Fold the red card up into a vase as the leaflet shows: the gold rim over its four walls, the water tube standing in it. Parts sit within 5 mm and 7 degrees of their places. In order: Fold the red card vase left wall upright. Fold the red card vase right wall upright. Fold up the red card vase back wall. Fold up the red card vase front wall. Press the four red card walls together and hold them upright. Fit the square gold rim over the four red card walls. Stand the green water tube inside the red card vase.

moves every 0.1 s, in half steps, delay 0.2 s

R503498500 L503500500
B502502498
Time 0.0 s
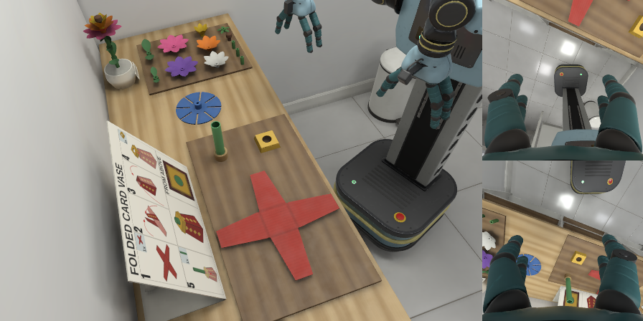C551 R531656486501600500563500422112t519434631i519566631m481566631r481434631e545619559 L581639395500600500437500578112t519566631i519434631m481434631r481566631e654599375

B508506494
B516513488
B525519483
L501502492 B532525478
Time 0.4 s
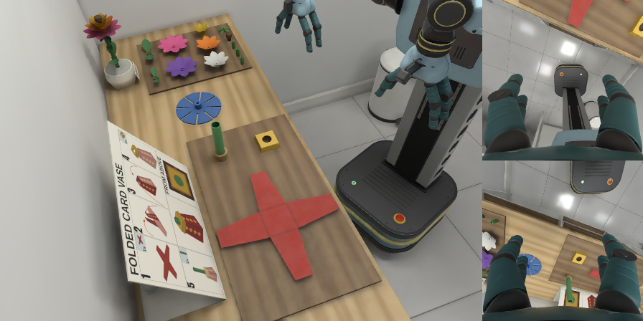C551 R530655485501600500562499421112t519434631i519566631m481566631r481434631e546618556 L579639393500600499439500579112t519566631i519434631m481434631r481566631e651599370

R501500494 B539529473
B544533468
B548536465
B552538463
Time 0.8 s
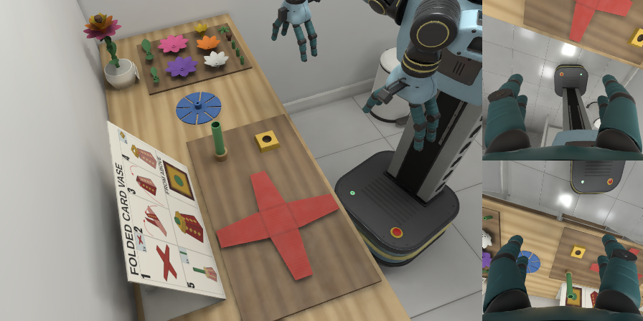C551 R525655474501600500555500417112t519434631i519566631m481566631r481434631e547618545 L566639378500600500445500584112t519566631i519434631m481434631r481566631e636599351

B554540462
B554540462
B553539463
B550537465
